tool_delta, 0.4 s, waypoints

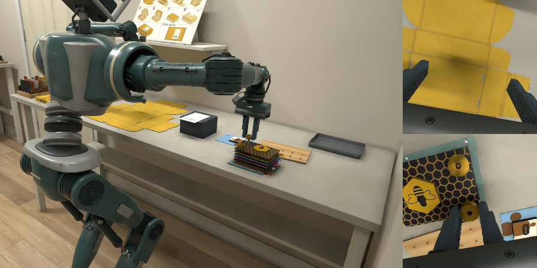R 186 365 977, -1 100 -1, -81 -1 58, 25. L -261 245 1406, 22 92 31, 81 0 -58, 110. Base. Camera 1251, 2 35 94, 100 -5 0

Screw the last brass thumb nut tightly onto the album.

R501500512500500500492 L500500500
